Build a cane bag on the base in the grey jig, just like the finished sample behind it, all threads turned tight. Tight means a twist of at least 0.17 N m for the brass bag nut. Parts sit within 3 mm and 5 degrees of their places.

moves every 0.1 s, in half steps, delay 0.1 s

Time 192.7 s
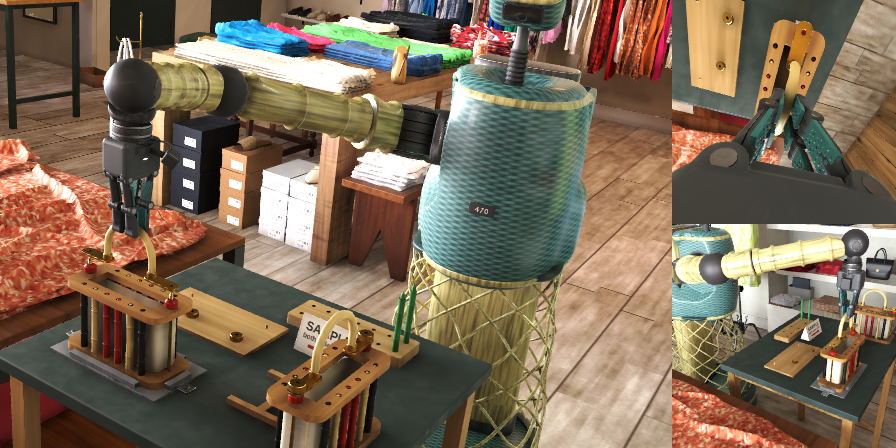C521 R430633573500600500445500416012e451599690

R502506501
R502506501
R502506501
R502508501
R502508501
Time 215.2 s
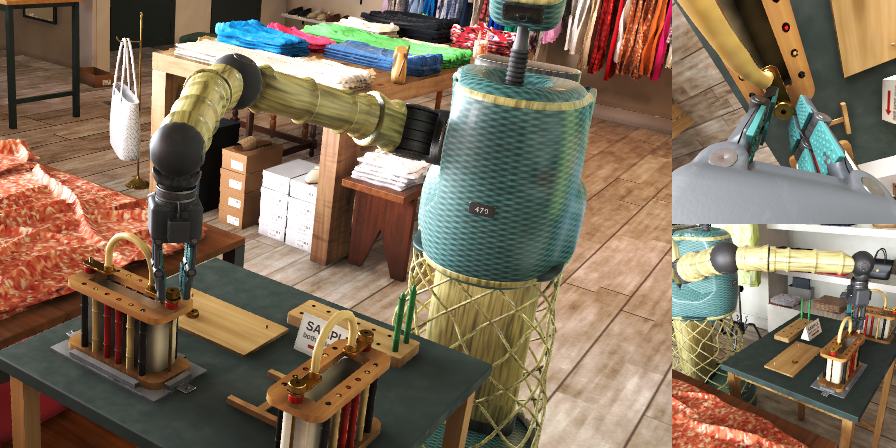C521 R450652560499600500595501530026e459592681

R503500499504430505500
R503498499507408504500
R503498499505400503500e499512494
R503500499504400500500
R499502502504402498500
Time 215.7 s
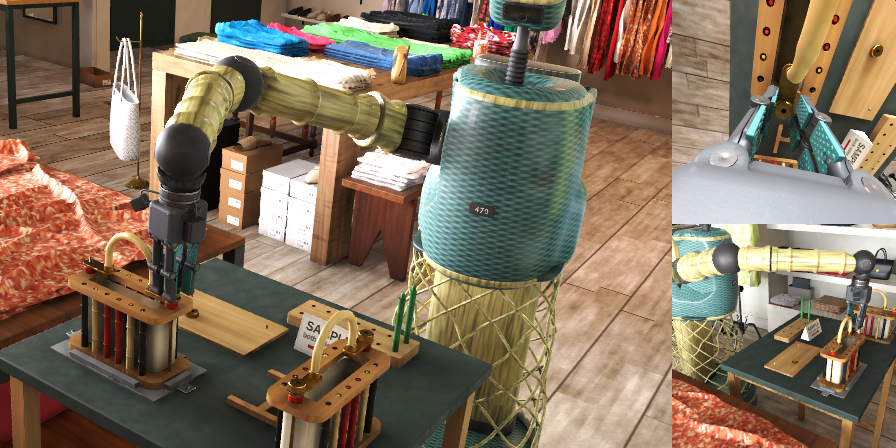C521 R450652560495600503554500584026e459593679

R500498500504402498500
R502498501504400498500
R503498499504400498500
R500500500504400498500
R500500500506400499500
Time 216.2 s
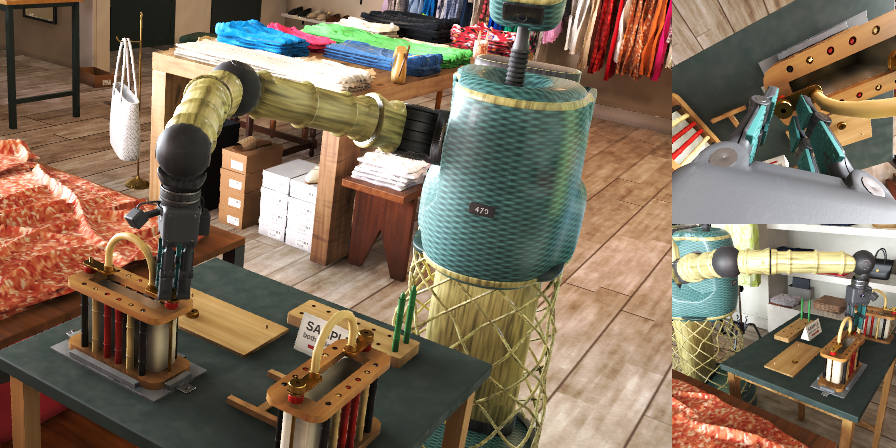C521 R450652560495600503462496592026e458595679

R502500501506400499500
R503498499504400498500e496514500
R502498501505400496500
R502500501505402496500
R503500499504402498500
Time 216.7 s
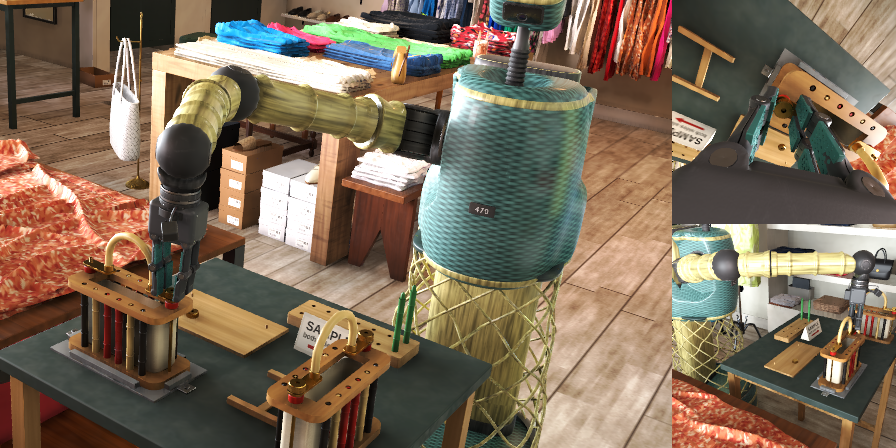C521 R450652560495600503403494522026e458598679

R503500499504400498500
R500498500504400498500
R500498500504400498500
R502498501504400498500
R503500499504402498500
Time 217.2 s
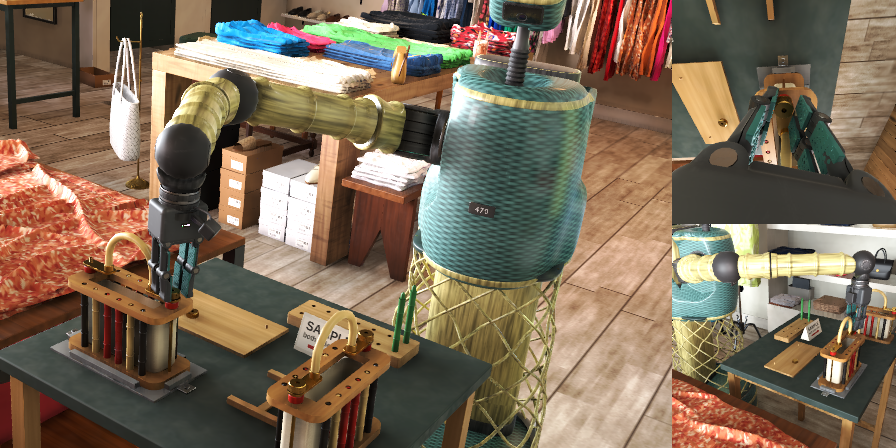C521 R450652560495600503426498432026e457599679

R503500499506400499500
R501498498506400499500e500512496
R500498500504400498500
R502500501504400498500
R502498501505402496500
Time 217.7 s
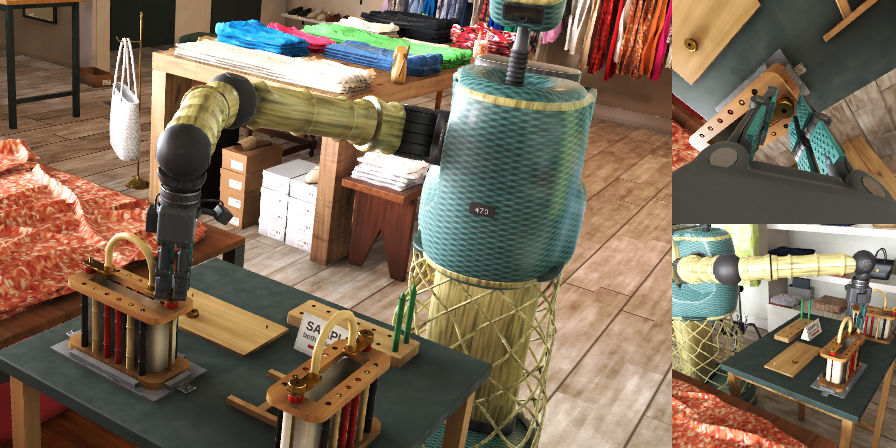C521 R450652560495600503513503401026e457602679

R502498501505402496500
R500500500500400496500
R500500500497402493500
R499498502497424493500
R502498501498450496474
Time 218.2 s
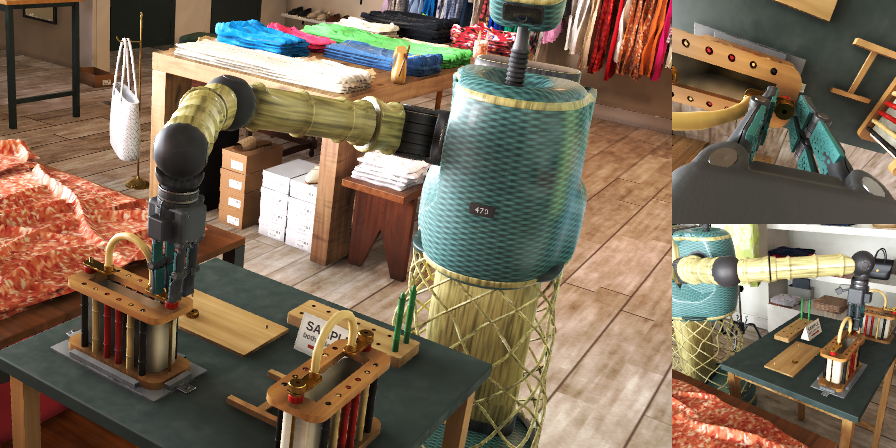C521 R450652560497600501588503453026e456603680

R502498501500474500500
R502500501500492500500
hold
R500500500500502500500
R500500500500516500500
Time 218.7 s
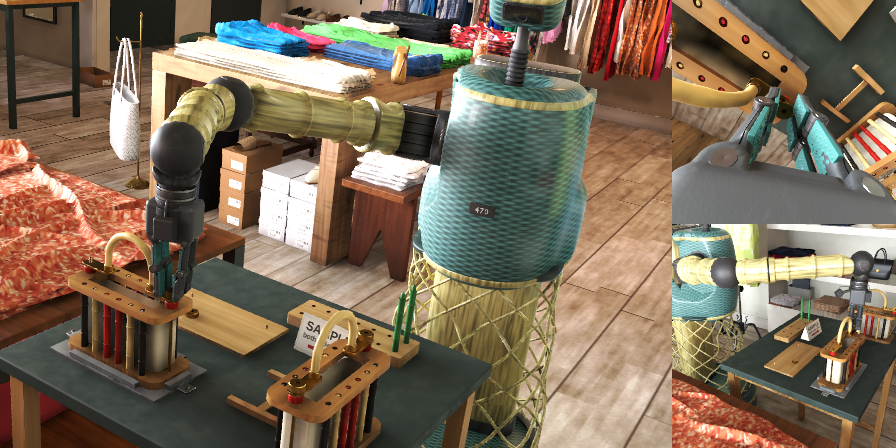C521 R450652560499600500597501475020e455604681

R502500501500536500500
R502500501500562500500
R500500500501588498500e501502498
R500500500501600498500
R502500501500600500500e503482499
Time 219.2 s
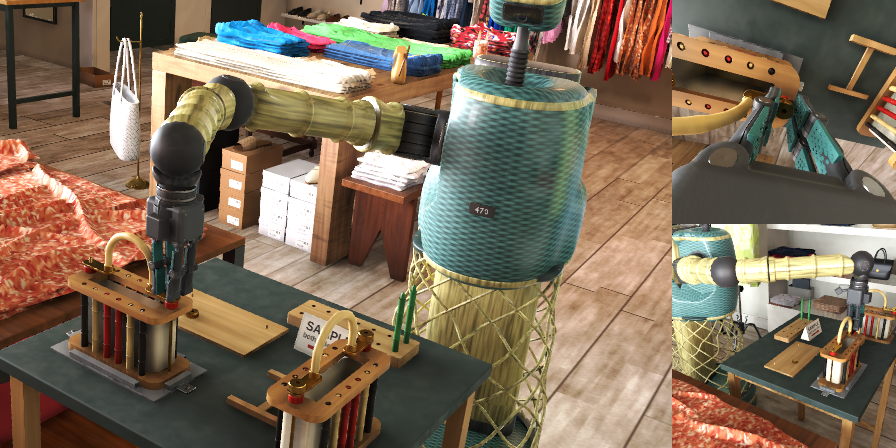C521 R450652560499600500576501435020e456603681

R502500501500600500500e505470503
R502500501500600500500
R502500501500600500500
R500500500500600500500
R502500501500600500500
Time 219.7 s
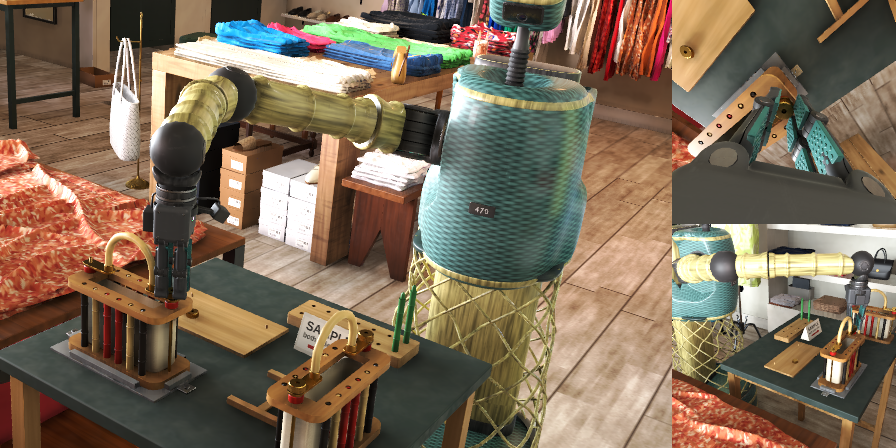C521 R450652560499600500490500401020e457598681

R502500501500600500500
R502500501501600498500
R502500501501600498500
R502500501500600500500
R502500501500600500500
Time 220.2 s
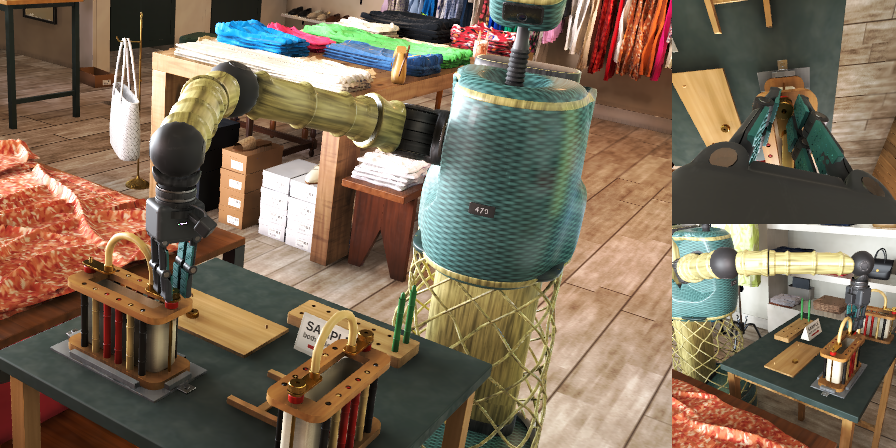C521 R450652560499600500412499452020e457596681

R502500501500600500500
R502500501500600500500
R502500501500600500500
R502500501501600498500e503496499
R502500501501600498500
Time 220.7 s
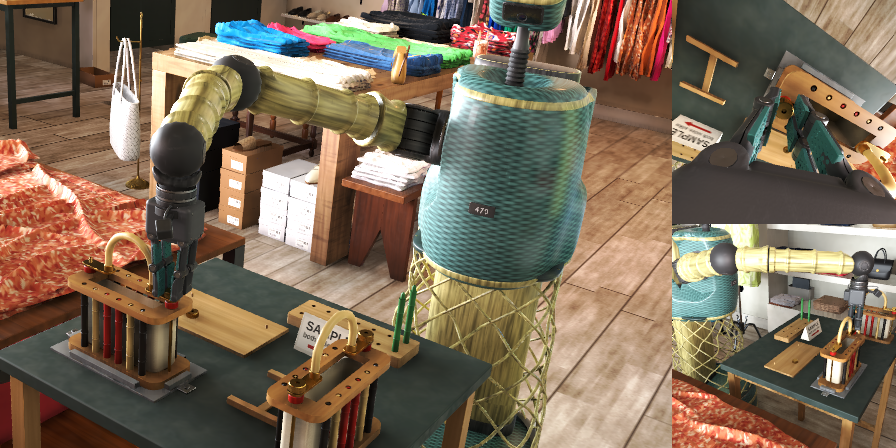C521 R450652560499600500410499544020e459592681

R502500501500600500500
R502500501500600500500
R502500501500600500500
R502500501500600500500
R502500501500600500500
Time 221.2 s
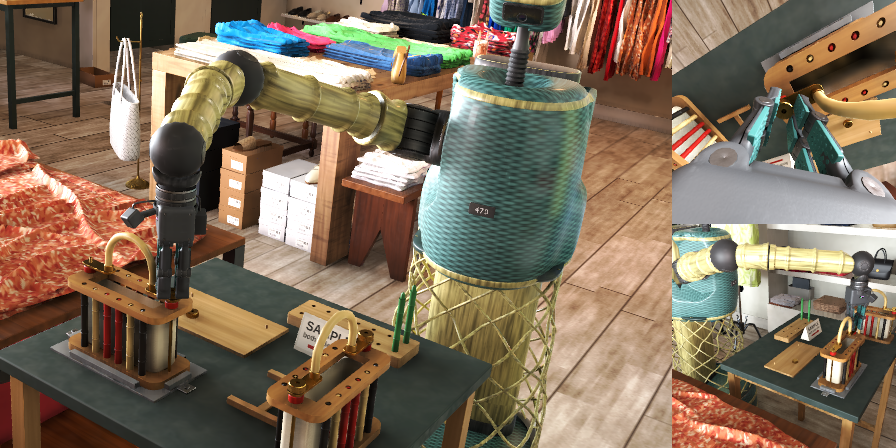C521 R450652560499600500485500599020e460589681

R502500501500600500500
R502500501500600500500
R502500501500600500500e504492498
R503500499500600500500
R503500499500584500500
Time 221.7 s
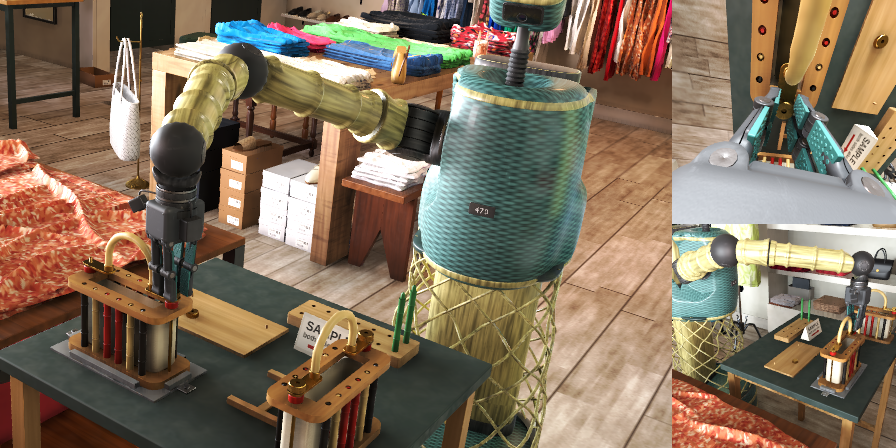C521 R450652560499600500573501569020e461586680

R502500501500558500500
R502500501500532500500
R502500501500512500500
hold
hold
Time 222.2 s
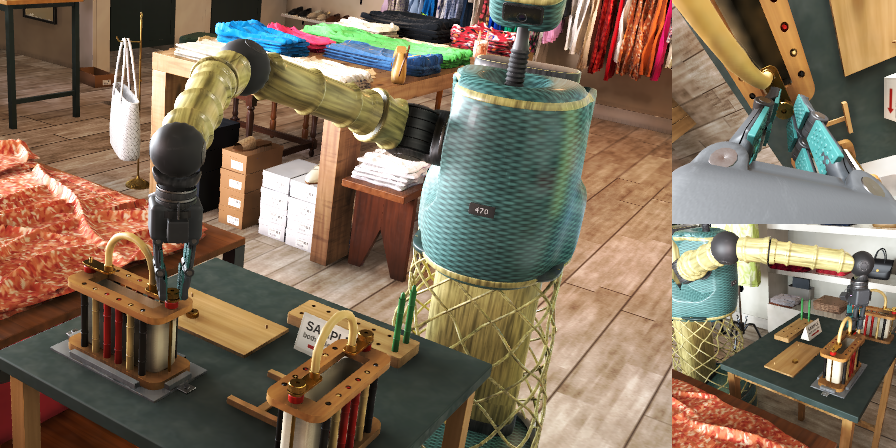C521 R450652560499600500596501527020e462583680

R502500501500500500510
R502500501500500500506
hold
hold
R501498498500490500500
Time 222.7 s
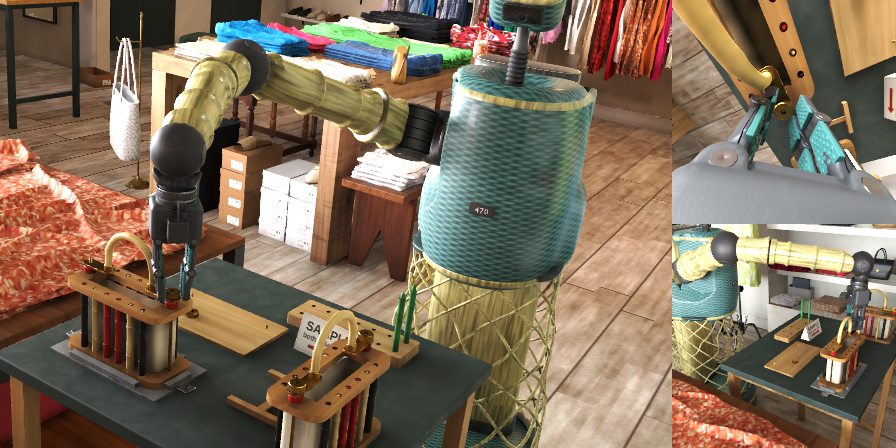C521 R450653560499600500596501527026e462584680

R501498498502472501500
R503498499502446504500
R503498499506420506500
R502498501507404504500
R502500501506400501500
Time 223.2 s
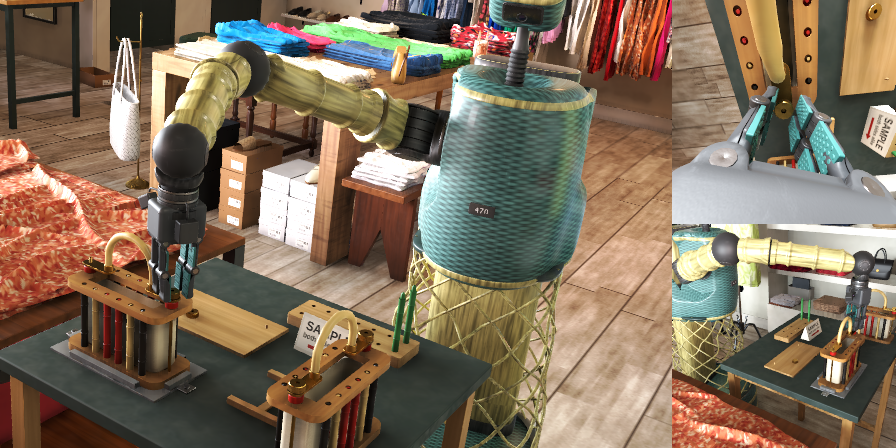C521 R450652560496600502578502562026e463584679

R500500500504400498500
R500498500504400498500
R503500499504400498500
R503500499504400498500
R500498500504400498500
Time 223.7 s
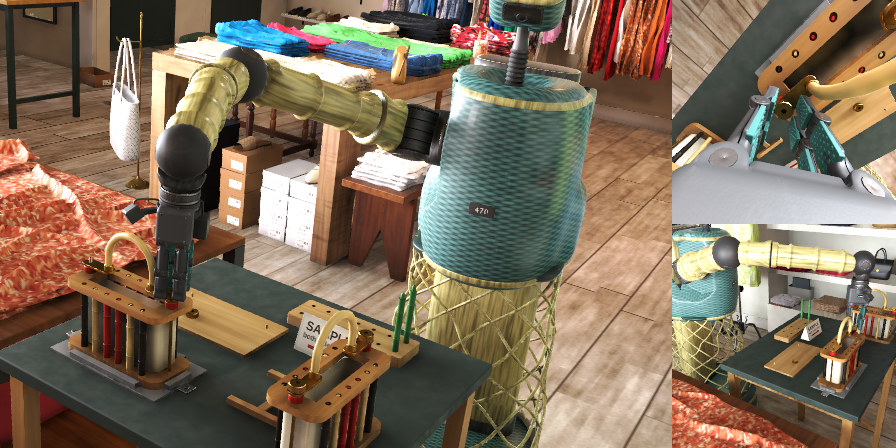C521 R450652560495600503493497600026e462588679

R500498500504400498500
R503500499504400498500
R503500499504400498500
R502500501506402499500
R502498501506402499500
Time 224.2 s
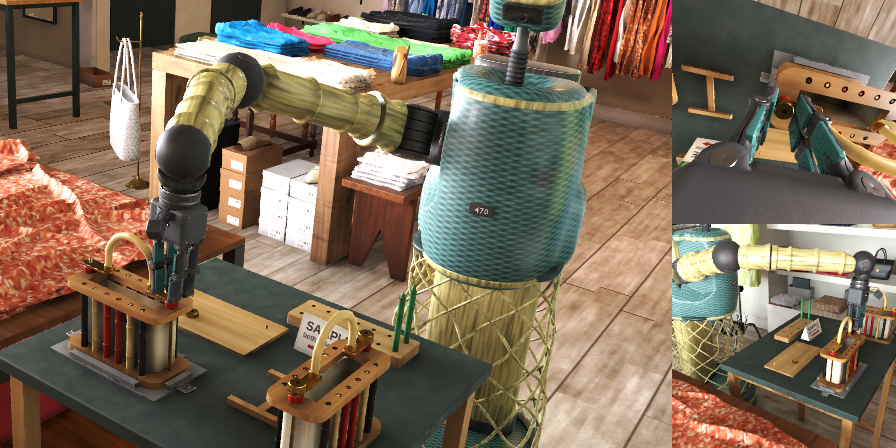C521 R450653560495600503414494551026e460591679

R502498501505400496500
R500498500505400496500
R500500500504400498500
R500500500504400498500
R502498501504400498500
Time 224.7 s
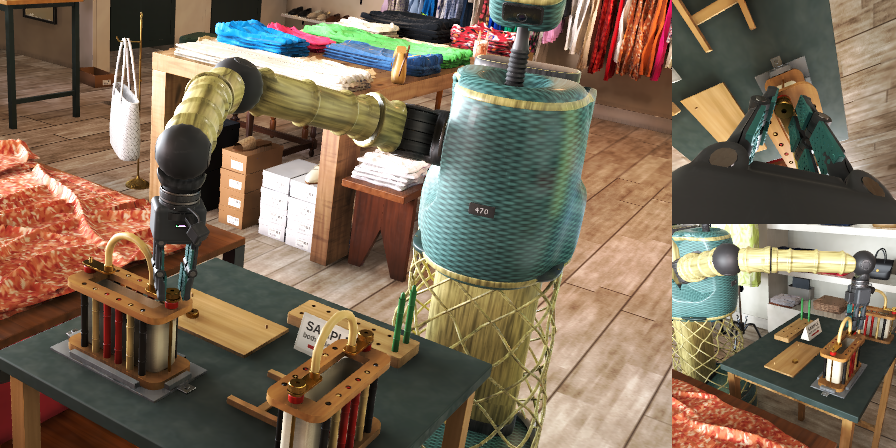C521 R450653560495600503409496459026e459593679

R502498501504400498500e494516499
R503500499504400498500
R501500498504400498500
R500500500506400499500
R502498501506400499500
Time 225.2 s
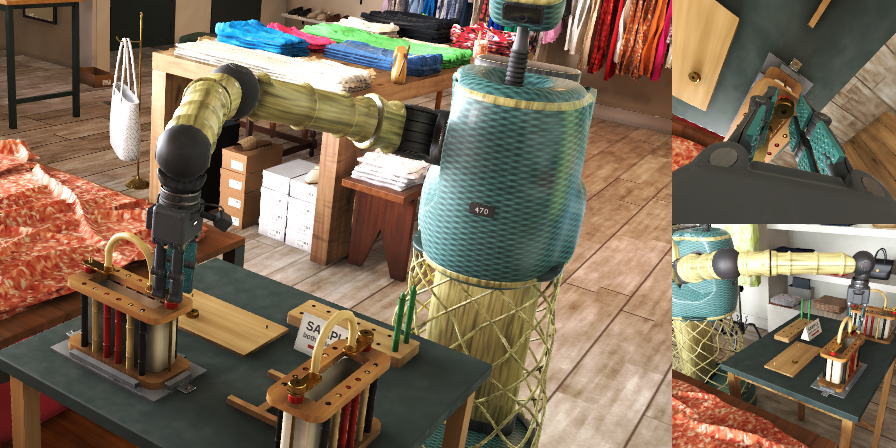C521 R450653560495600502481501402026e458597680

R503498499505402496500
R503498499503402495500
R502500501502400497500
R499500502500400496500
R500500500499410494500
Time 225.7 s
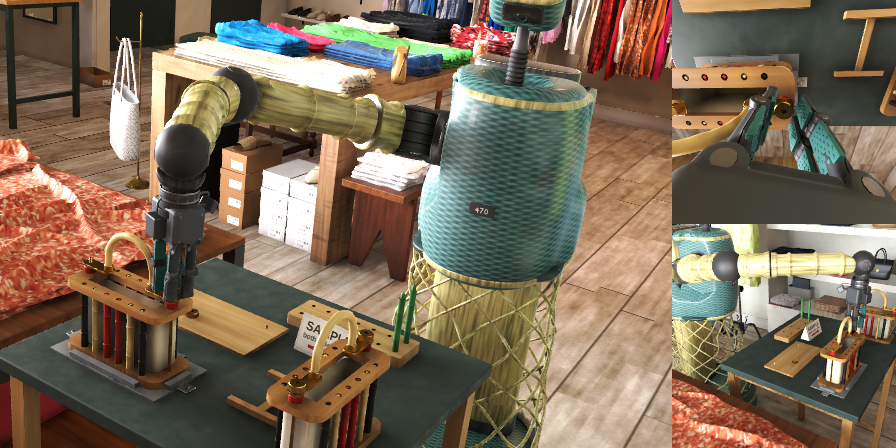C521 R450652560496600502569505428026e457599680

R500500500499434494500
R502498501498460496474
R502498501498482499500
hold
hold
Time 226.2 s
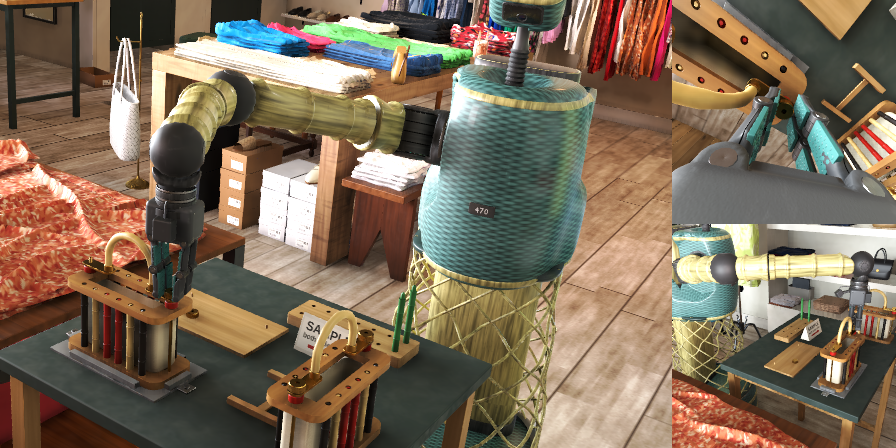C521 R450653560499600500597501474021e456600681

R502498501500506500500
R502498501500522500500
R502498501500546500500
R503498499500572500500e508472498
R503498499501590498500e513460499
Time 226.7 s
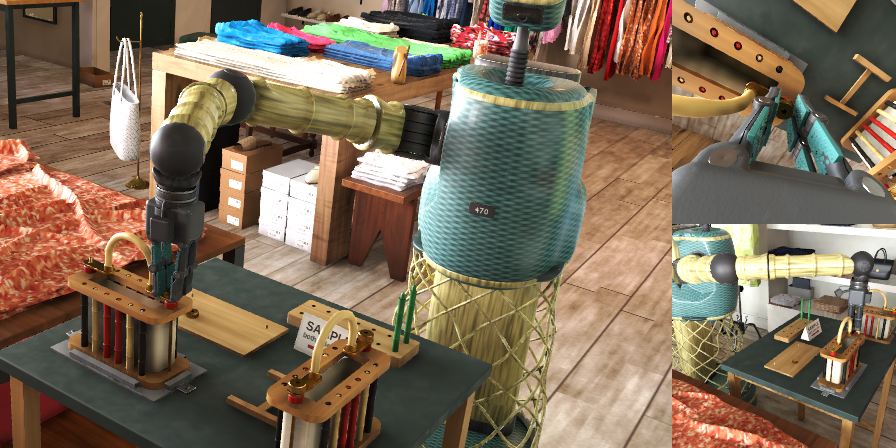C521 R450653560499600500590501457020e456600681

R502498501501598498500
R502498501500600500500
R502498501500600500500
R502498501500600500500
R502498501500600500500
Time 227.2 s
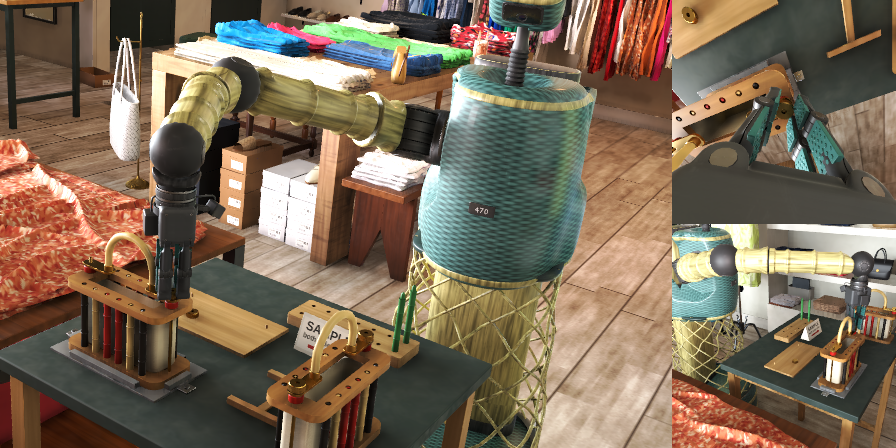C521 R450653560499600500521500402020e458593681

R502498501500600500500
R502498501500600500500
R502498501501602498500
R502498501501602498500
R502498501500600500500
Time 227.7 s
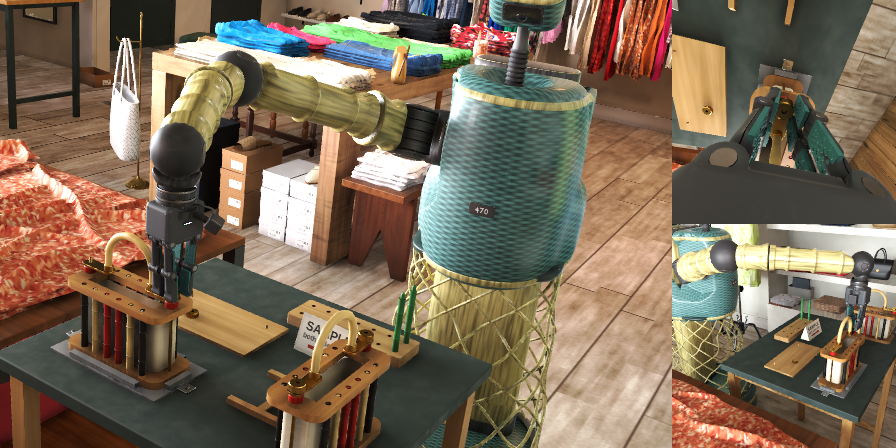C521 R450653560499600500431499427020e459590681

R502498501500600500500
R502498501500600500500
R503498499500600500500
R503498499501600498500
R503498499501600498500
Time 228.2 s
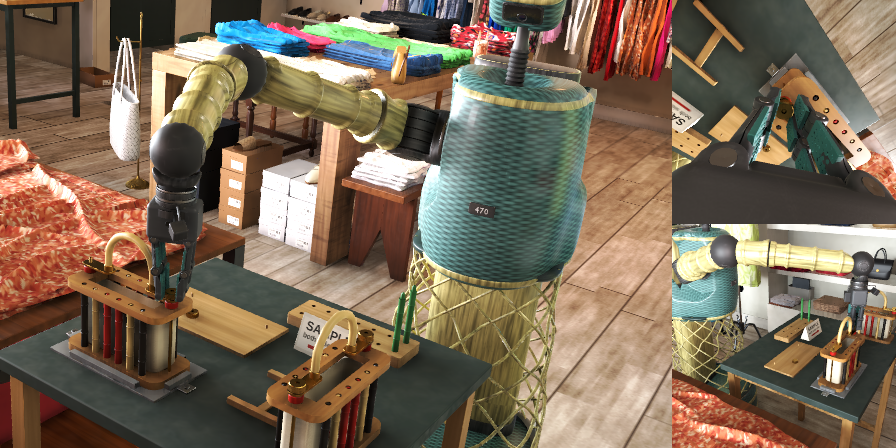C521 R450653560499600500401499515020e461586680

R502498501500602500500
R502498501500602500500
R502498501500600500500
R502500501500600500500
R503500499500600500500
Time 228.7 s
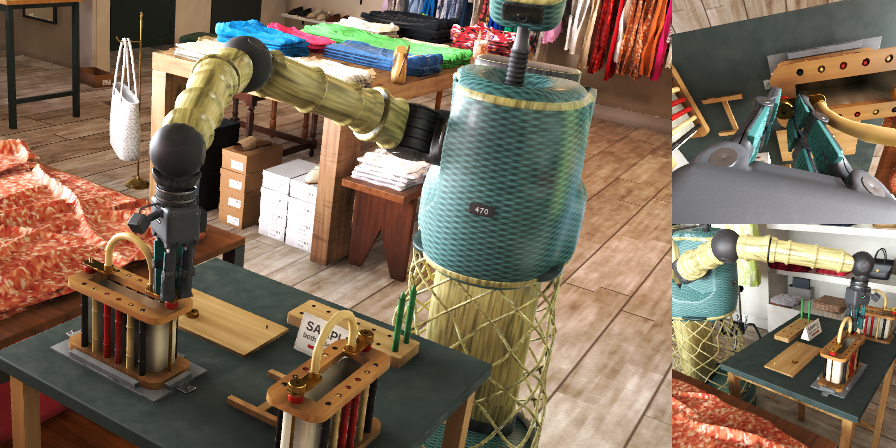C521 R450653560499600500456500590020e464581680

R503500499500602500500
R503500499500606500500
R502500501500606500500
R502500501500604500500
R502500501500602500500
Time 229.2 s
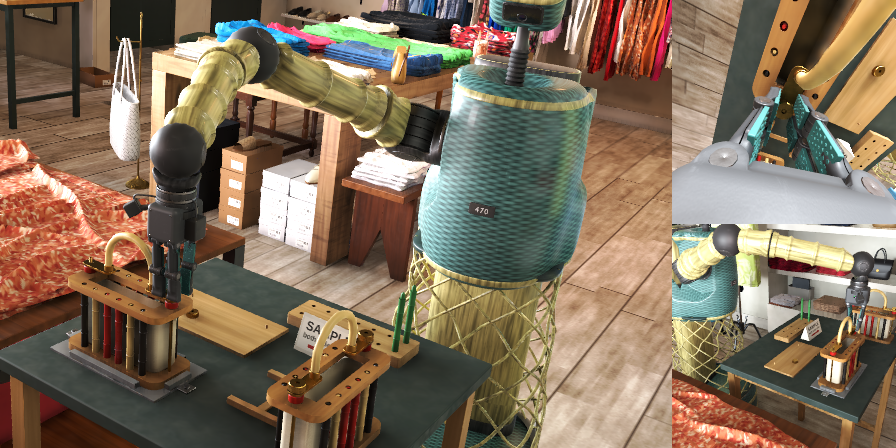C521 R450653560499600500552501586020e467576678

R503500499500596500500
R503500499500574500500
R503500499500546500500
R502500501500522500500
hold
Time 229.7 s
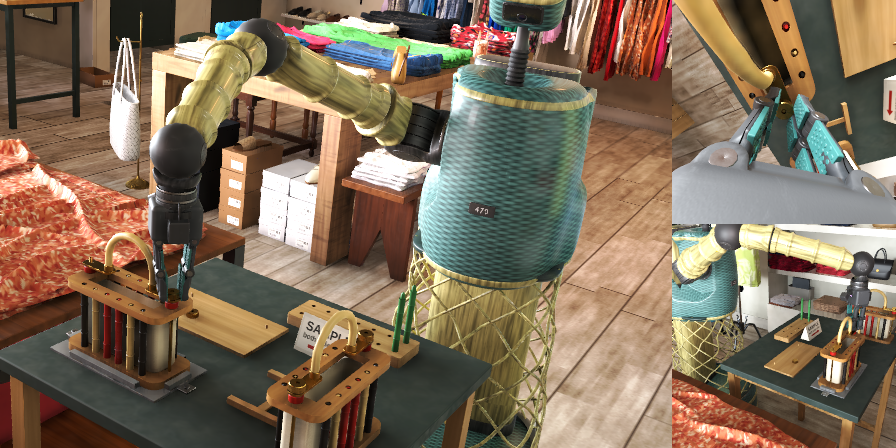C521 R450653560499600500597501526020e471572677

hold
R502500501500500500510
R503500499500500500506
hold
hold
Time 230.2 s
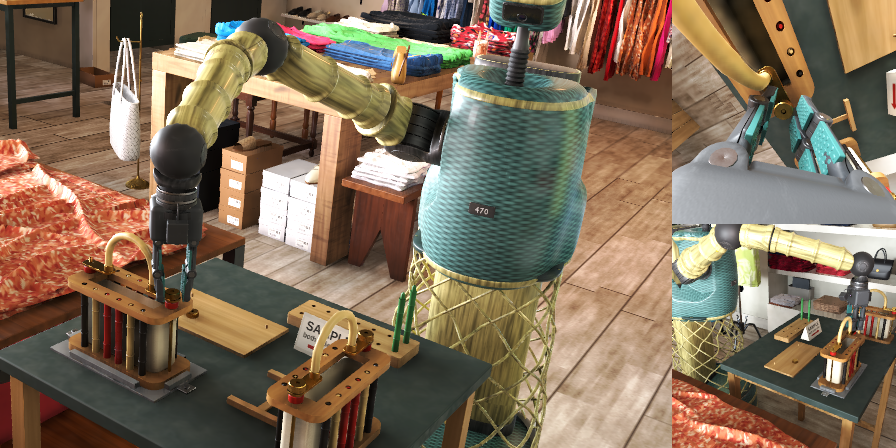C521 R450653560499600500597501523026e471572677

R500494500
R500482500
R502464501
R502434501
R501412503500496500508
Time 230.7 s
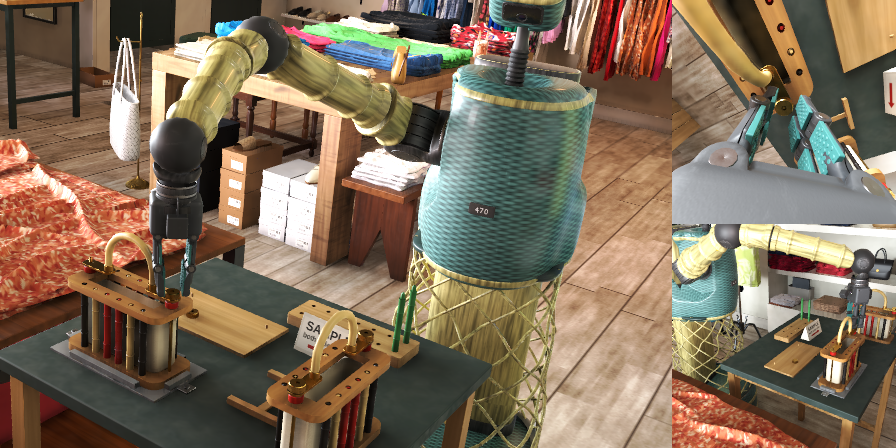C521 R450649560499600500597501523026e471570677

R503406511500484500500
R504420524500466500500
R500468545500438500500
R500516561501416498500
R500542568503406499500
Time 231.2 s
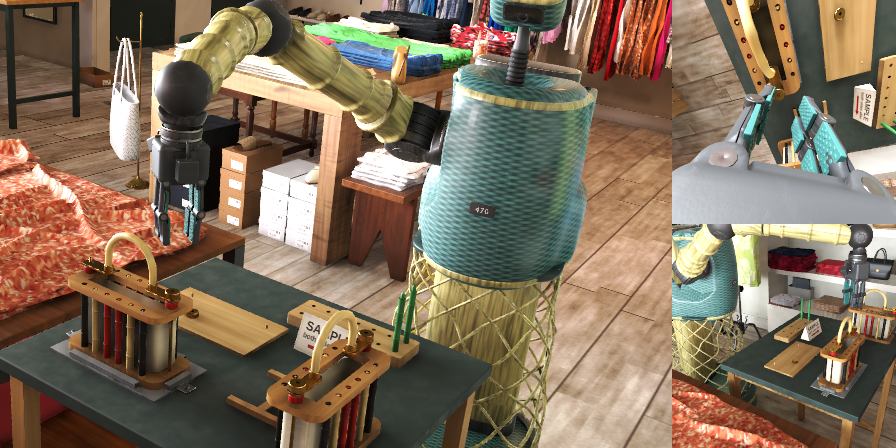C521 R450629566499600499587501549034e470563685

R503548568502404501500
R505546567500406500500
R504544569500406500500
R501546569501404498500
R503546568501404498500
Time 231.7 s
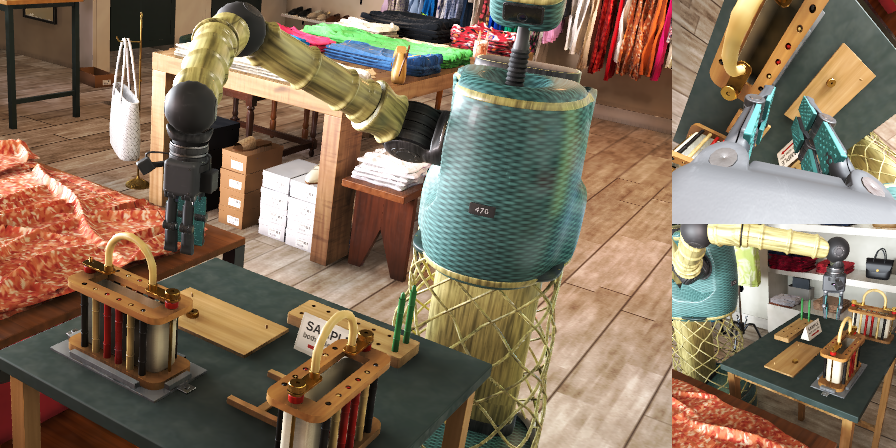C521 R450642585498600500515500599034e456569705

R504546566501406498500
R504544566500406500500
R503548568500406500500
R503556568501406498500
R501570562503414499500
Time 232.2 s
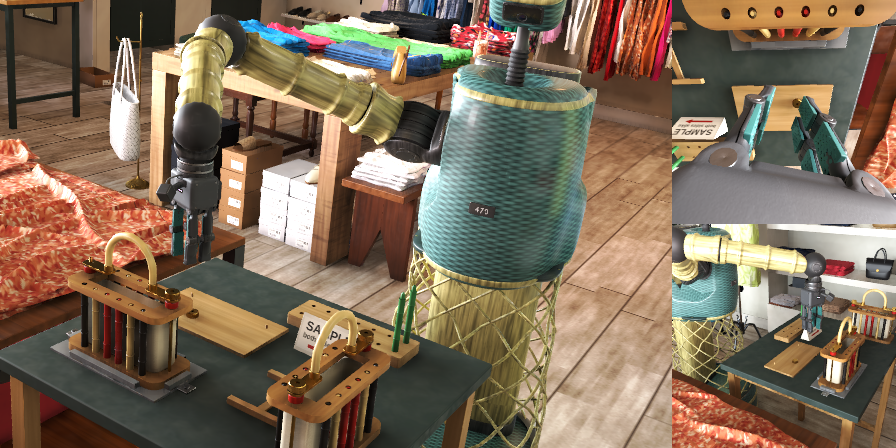C521 R451655604499600499431500572034e445579723

R502582553502424501500
R503592540500444500500
R503592525500464500500
R501574513500480500500
R501552506
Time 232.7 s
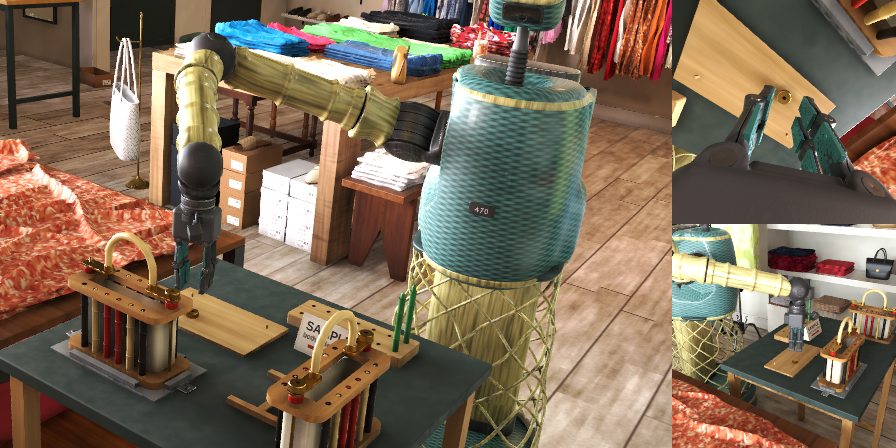C521 R451679617499600500402499517034e439591733

R502526501
R502508501500500500500
hold
hold
hold
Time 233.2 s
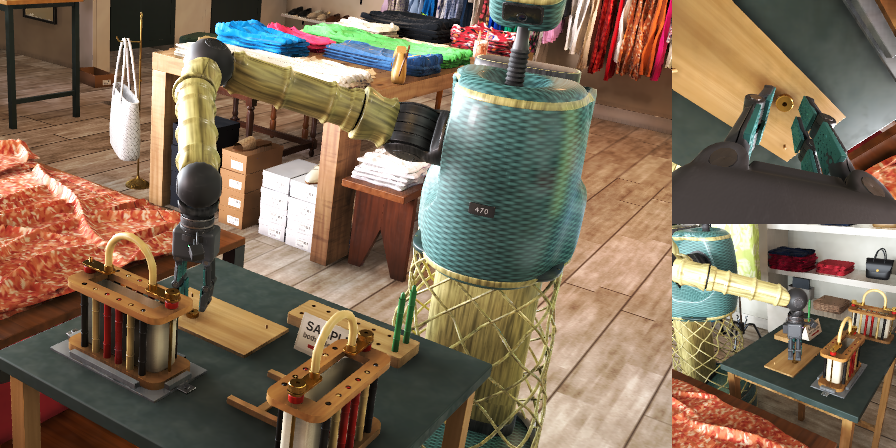C521 R451686617499600500401499514034e439594732

R501510498
R501522498
R500524500
R500518500500500500466
R502510501
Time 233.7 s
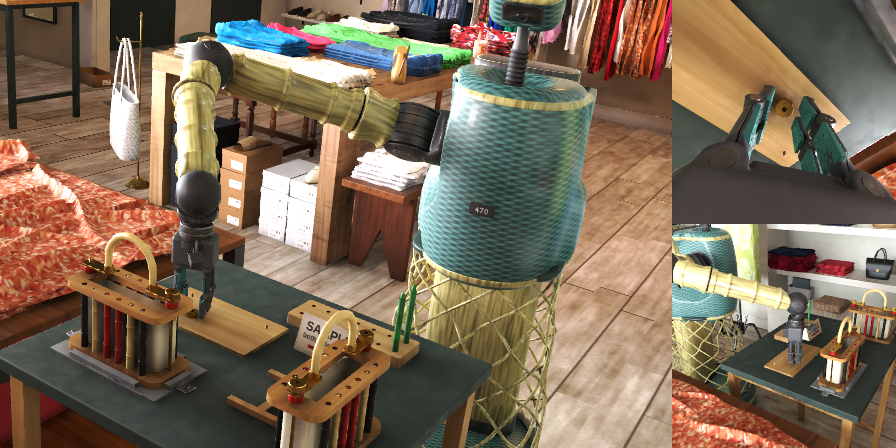C521 R451690617499600500401499514034e438595731

R503502499
hold
R500498500
R500482500
R501462498500498500500
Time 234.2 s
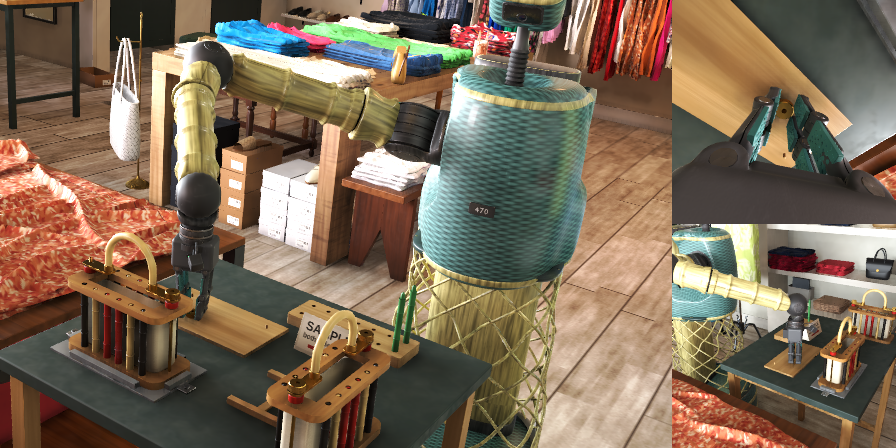C521 R451691617499600500401499514020e438595731

R494432494500484500500
R484414488500464500500e502488508
R470420476500442500500e499502497
R460440470502424501500e501506484
R455452467502416501500e505496477
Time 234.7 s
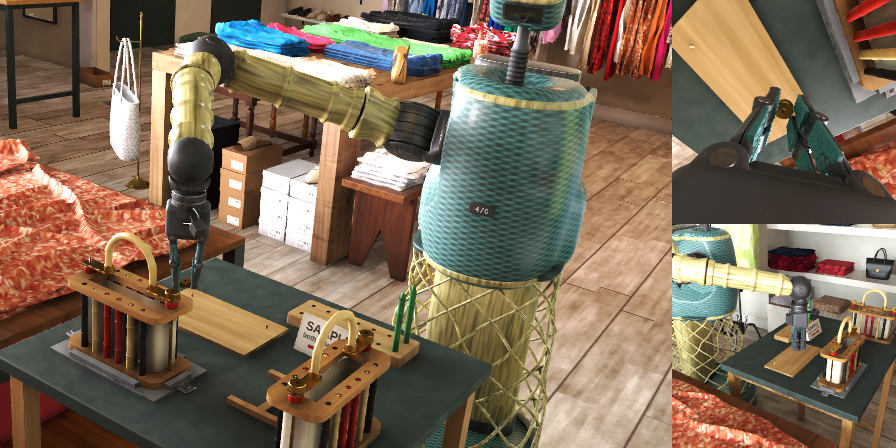C521 R446672613500600500402500480020e439593733

R456454468499414502500e507492474
R459452467499414502500e507494474
R456454468499414502500
R455456467499414502500
R457456466499416502500
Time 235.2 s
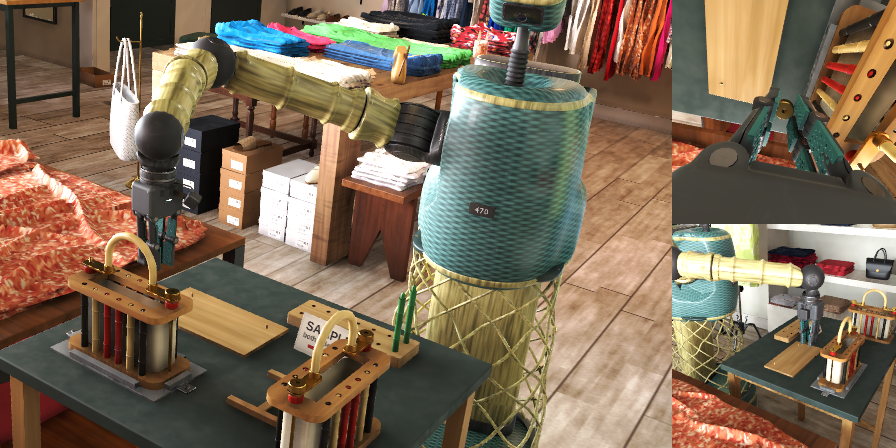C521 R433659604500600500448500414020e440592725

R458454469501416503500
R459454467501414503500
R457454466499414502500
R456454468499414502500
R456456468499414502500
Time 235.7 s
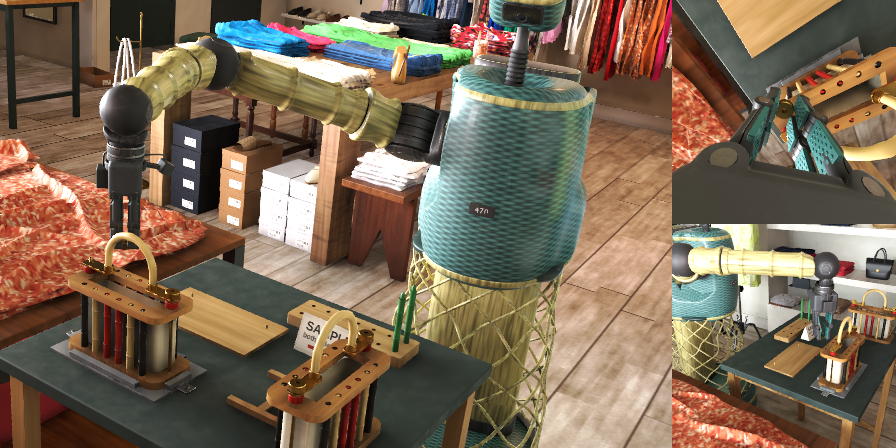C521 R421647595500600500527500404020e443590715

R457460466501414503500e515508450
R458482469501416503500e512518451
R463510472499426502500
R477534483499456502500
R493540496
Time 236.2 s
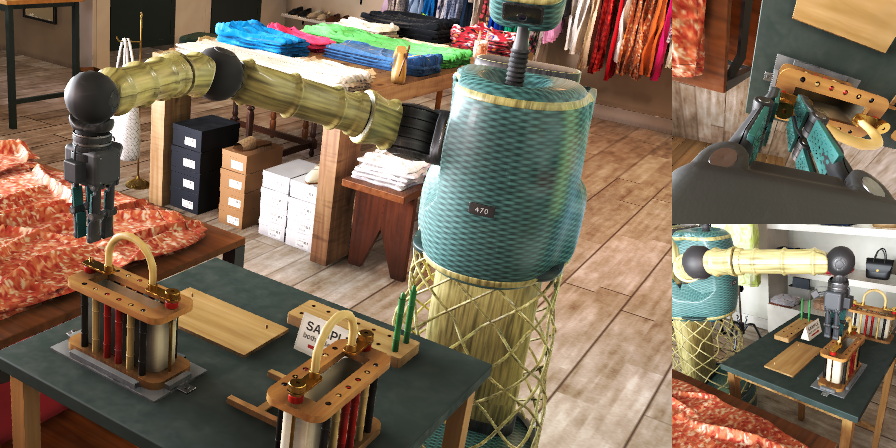C521 R410643587500600500585500448020e447593702

R502526501499498502500
hold
R503500499
hold
hold
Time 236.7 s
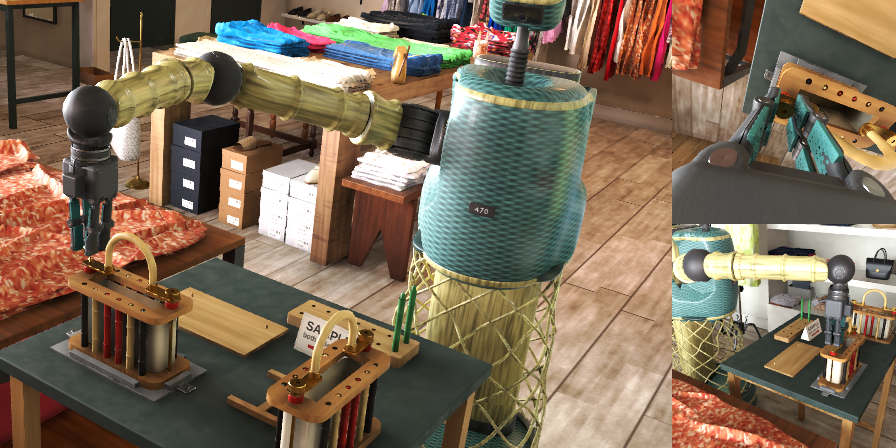C521 R409648587499600500587501450020e447595702

hold
R502498501
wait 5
R502502501
R503506499
R501508498
R501508498
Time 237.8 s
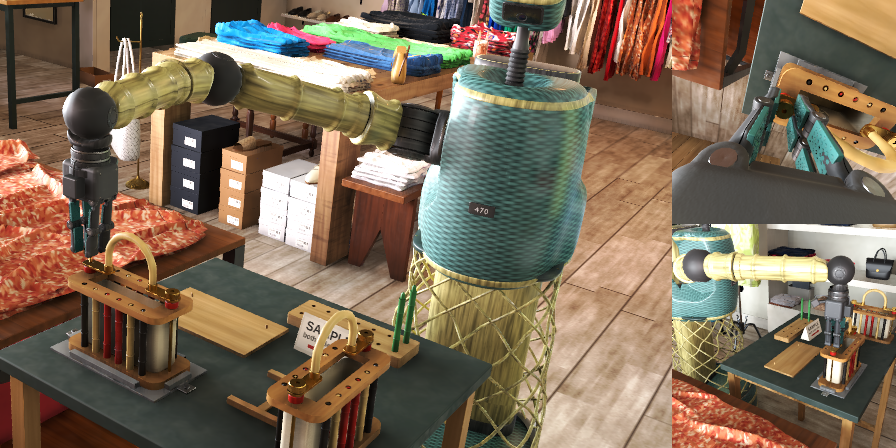C521 R409649587499600500586501450020e446596702

R502508501
R502508501
R502506501
R503504499
R503502499
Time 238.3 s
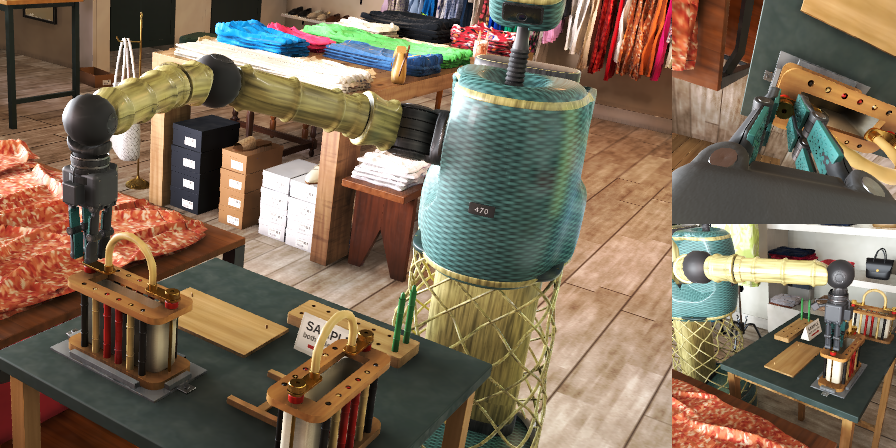C521 R409652587499600500586501450020e446597702

hold
R502498501
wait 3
R503498499
hold
R503498499500504500500
R503498499500520500500
R503498499500542500500
R503500499500570500500e510466495
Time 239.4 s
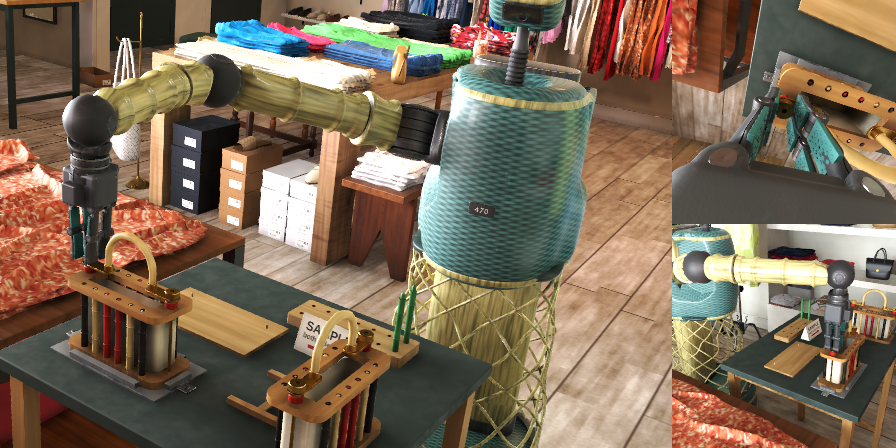C521 R409652587499600500583501444020e446597702

R503500499500590500500
R503500499500598500500
R502500501500600500500
R503500499500600500500
R503500499501600498500e508484495
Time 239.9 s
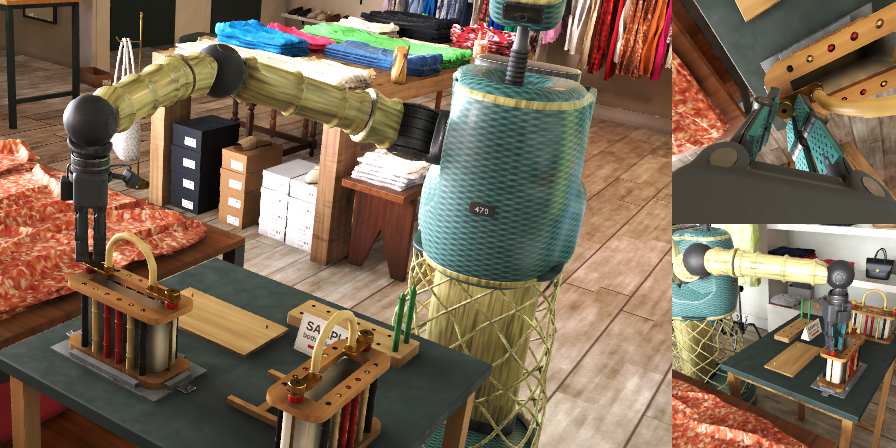C521 R409652587499600500515500401020e448591701

R503500499500602500500
R501500498500602500500
R501500498500600500500
R503500499500600500500
R502500501500600500500
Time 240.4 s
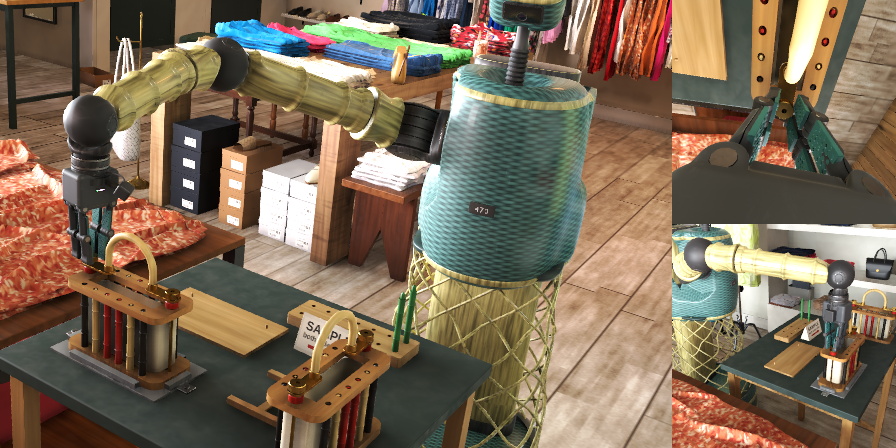C521 R409652587499600500427499432020e450587700

R503500499500602500500
R503500499500602500500
R503500499500600500500
R503500499500600500500
R502500501498600499500
